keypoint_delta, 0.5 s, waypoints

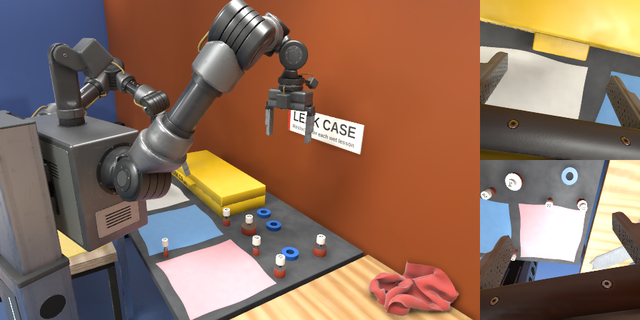R 134 247 895, 0 100 0, 78 0 -63, 110. L -236 504 1298, 27 95 16, 52 0 -85, 110. Base. Camera 1427, 0 34 94, 100 -1 0

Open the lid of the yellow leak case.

R500500500 L521567513500501499499501499 B500500500
